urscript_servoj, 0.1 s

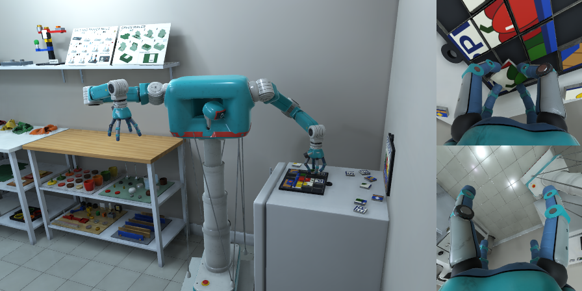R joints 49 84 -30 128 101 -102 -33, 335 -349 334, 0 0 -100, 0 100 0, 126, tips 0 -73 123, 72 0 123, 0 72 123, -72 0 123. L joints -57 33 31 121 -127 79 -107, 25 552 41, 1 0 -100, 8 -100 0, 40, tips 0 26 123, 27 0 123, 0 -27 123, -26 0 123. Torso joints 593. Base. Camera 1764 307 756, -94 -15 -31, -14 99 -4
servoj([0.8620, 1.4576, -0.5258, 2.2308, 1.7644, -1.7808, -0.5772]) # right
rq_move(0) # right
set_thumb([0.000, -0.073, 0.123]) # right
set_index([0.072, 0.000, 0.123]) # right
set_middle([0.000, 0.072, 0.123]) # right
set_ring([-0.072, 0.000, 0.123]) # right
servoj([-0.9877, 0.5780, 0.5418, 2.1084, -2.2221, 1.3806, -1.8621]) # left
rq_move(174) # left
set_thumb([0.000, 0.026, 0.123]) # left
set_index([0.027, 0.000, 0.123]) # left
set_middle([0.000, -0.027, 0.123]) # left
set_ring([-0.026, 0.000, 0.123]) # left
set_torso([0.593])
set_base([0.000, 0.000, 0.0000])

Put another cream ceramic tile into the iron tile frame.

servoj([0.8632, 1.4579, -0.5253, 2.2307, 1.7664, -1.7819, -0.5770]) # right
servoj([-0.9809, 0.6358, 0.4733, 2.1559, -2.2425, 1.3641, -1.9935]) # left
rq_move(204) # left
set_thumb([0.000, 0.017, 0.119]) # left
set_index([0.012, 0.000, 0.117]) # left
set_middle([0.000, -0.011, 0.117]) # left
set_ring([-0.010, 0.000, 0.116]) # left
set_torso([0.592])
set_base([0.000, 0.000, -0.0002])
